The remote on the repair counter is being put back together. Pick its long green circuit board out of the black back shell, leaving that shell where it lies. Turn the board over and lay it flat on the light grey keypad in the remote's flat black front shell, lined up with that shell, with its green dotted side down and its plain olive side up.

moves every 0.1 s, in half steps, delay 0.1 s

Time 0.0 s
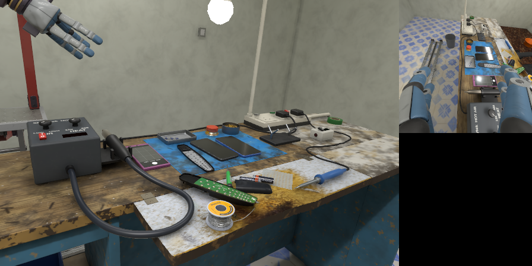C519 R427512438572559536552487416126t518426647i518574647m482574647r482426647e322417460

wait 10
R507502497500502500500t500504500i500496500m500496500r500504500
R514502490501504503500t500507500i500493500m500493500r500507500
R525504483501508506500t500510500i500491500m500491500r500509500
R537506476501512506500t500510500i500490500m500490500r500510500
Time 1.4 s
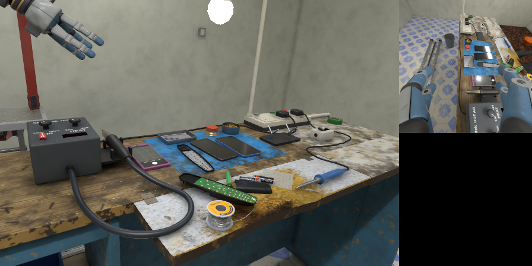C519 R429512436572560535551488415120t518432647i518568647m482568647r482432647e323417459

R548510469503518507500t500508500i500490500m500490500r500510500
R557510463502520508500t500506500i500490500m500490500r500510500
R568512458502522511500t500505500i500489500m500489500r500511500
R574514452502526511500t500506500i500489500m500489500r500511500
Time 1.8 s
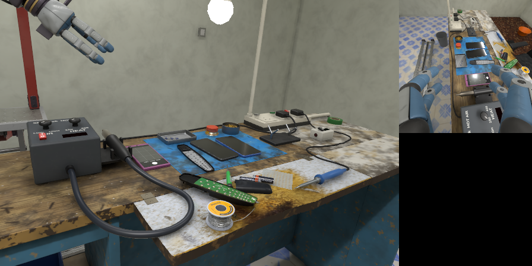C519 R440514429572564526540493409096t518443647i518555647m482555647r482445647e330418455

R579516448501528513500t500507500i500489498m500489498r500511498
R582516446503530514500t500508499i500489493m500489493r500511493
R586520444503530514500t500508500i500489489m500489489r500511489
R587520442503530514500t500508496i500490486m500490486r500510486
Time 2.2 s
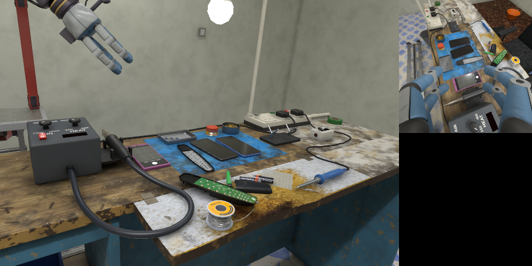C519 R457518417569571513521498402072t518452647i518540642m482540642r482460642e343420448

R588520440503530514500t500509492i500491490m500491490r500509490
R587522442501532513500t500509490i500491495m500491495r500509495
R583524444502530511500t500509488i500497499m500497499r500503499
R580522447502528511500t500509492i500496500m500496500r500504500
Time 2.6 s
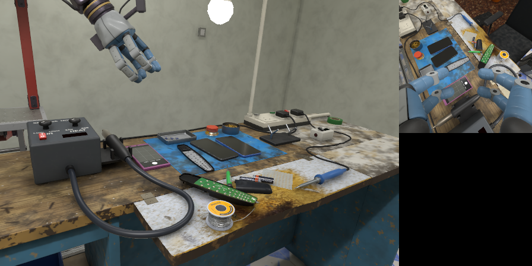C519 R476523404563578500499501400048t518464637i518528631m482528631r482472631e360427441

R573524449502526511500t500508495i500496500m500496500r500504500
R569524456502524511500t500507499
R560524458502522508500t500501502i500499500m500499500r500501500
R553524463500520507500t500504498i500490496m500490496r500510496
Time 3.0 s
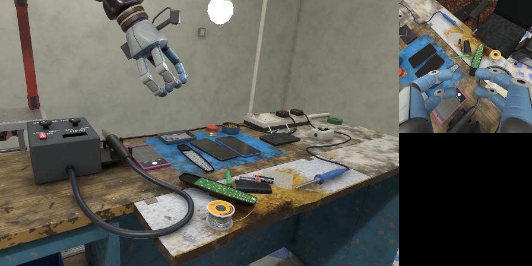C519 R491528394555583491481502402034t518474631i518524631m482524631r482476631e376437436

R544528469501516506500t500502499i500499500m500499500r500501500
R542532472501514506500t500502499
R541538474501512506500
R541544474501512506500
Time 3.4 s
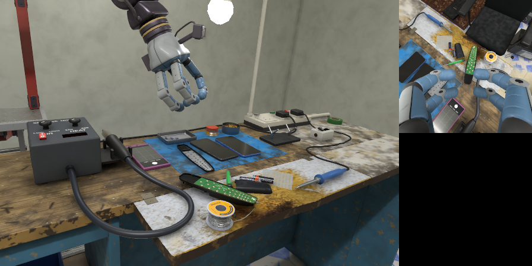C519 R500535387549586486470502405030t518476630i518522630m482522630r482478630e387447432

R541550474501514506500i500501500m500501500r500499500
R541554474501514506500
R538556474501512506500
R536556473500510504500
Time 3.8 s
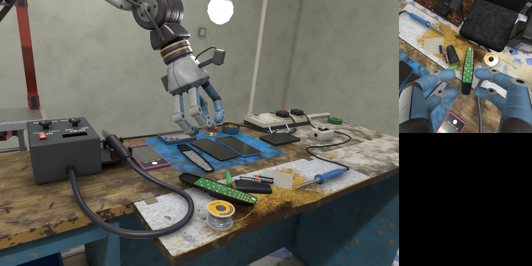C519 R509546381544588483461502408031t518476630i518523631m482523631r482477631e398460428

R534554477500510504500
R530554479501510503500
R527550480501510503500
R525546483501508503500
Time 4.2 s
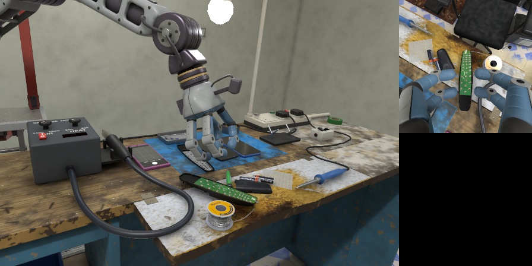C519 R516557376539590480454501411031t518476630i518523631m482523631r482477631e406474425

R521540485501506503500
R516532489501504503500
R513522491499504502500
R508514495
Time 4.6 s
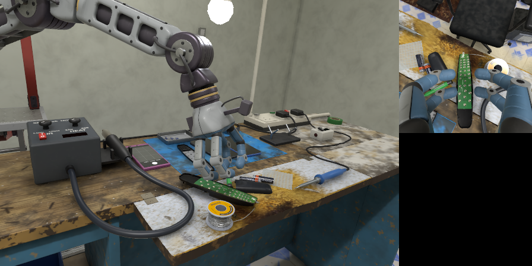C519 R520565373536591479450500413031t518476630i518523631m482523631r482477631e412488423

hold
R501502498
hold
hold
hold
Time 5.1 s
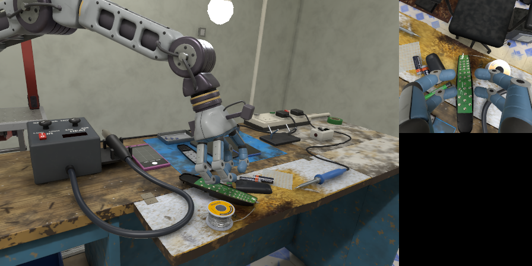C519 R521567372536591478449499414031t518476630i518523631m482523631r482477631e413491422

R502508501
R503516502
R505522503
R503522502
R502520501
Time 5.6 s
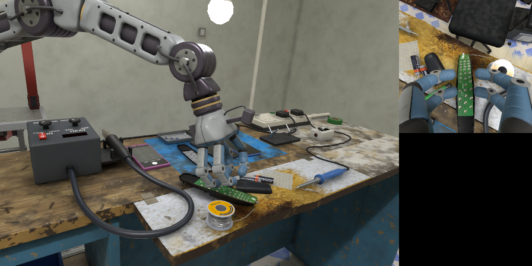C519 R521569373536591478449499414031t518476630i518523631m482523631r482477631e413493423

R502512501
R500508500
R500506500
hold
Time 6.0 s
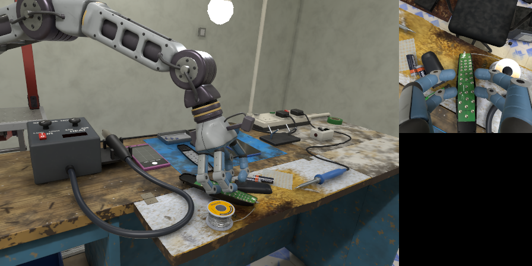C519 R522573373536591478449499414031t518476630i518523631m482523631r482477631e414494422

R500502500t500502500i500498500m500498500r500502500
Rt500505500i500495500m500495500r500505500
Rt500503500i500498500m500498500r500502500
Rt500502499i500497499m500497499r500503499
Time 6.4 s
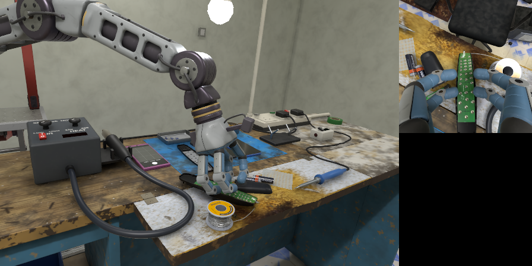C519 R522573373536591478449499414025t518480630i518520631m482521631r482479630e414495422

Rt500501499i500496498m500495498r500505498
hold
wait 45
R500496500
R500490500
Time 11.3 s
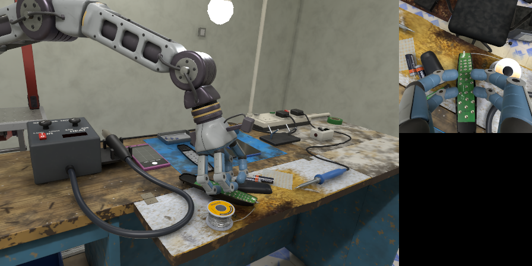C519 R521573373536591478449499414019t518481629i518516629m482521631r482479630e414495422

R501484498
R501484498
R500488500
R502490501
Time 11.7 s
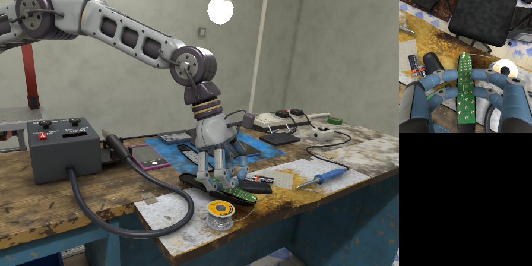C519 R521571373536591478449499414019t518481629i518516629m482521631r482479630e414494422

hold
hold
hold
hold
R494500501
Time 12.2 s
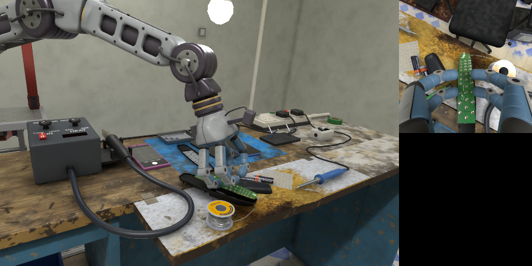C519 R522569373536591478449499414019t518481629i518516629m482521631r482479630e414493423

R488500504
R485498509
R484500511
R487498513500510500500
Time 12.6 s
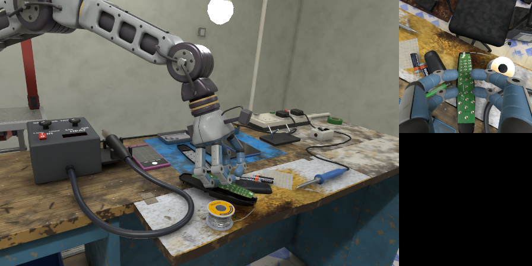C519 R520569374536591478449499414019t518481629i518516629m482521631r482479630e412489423

R490502515502520501500
R494502517502532501500
R493506515500540500500
R494506513500536500500
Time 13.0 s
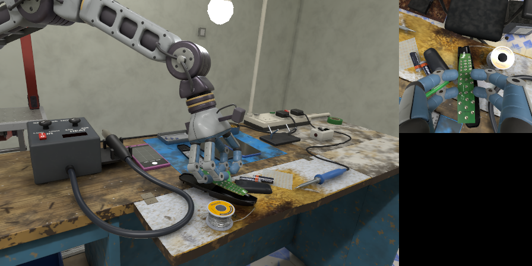C519 R517569377533591474438500421019t518481629i518516629m482521631r482479630e412486426

R496506509500526500500
R500508504500514500500
R499510502
R500510500
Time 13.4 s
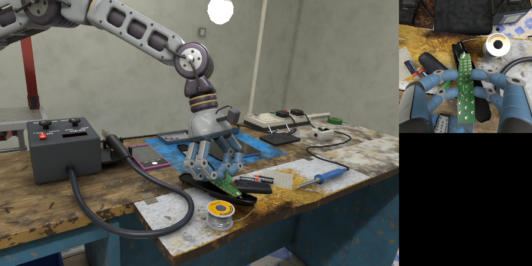C519 R516571379527591468424500435019t518481629i518516629m482521631r482479630e414487429

R500506500
hold
hold
Rt500498500i500503500m500498498r500502498
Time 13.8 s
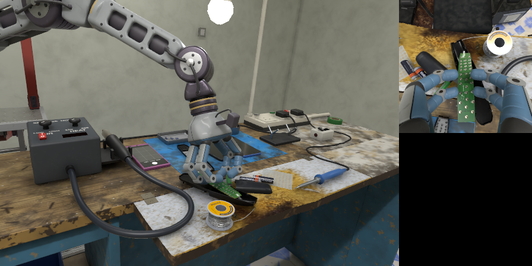C519 R516572379527591468424500436019t518481629i518516629m482521631r482479630e414488429

Rt500495501i500507502m500502500r500498500
Rt500493501i500510502m500505500r500495500
Rt500494501m500506501r500494501
R500502500m500504500
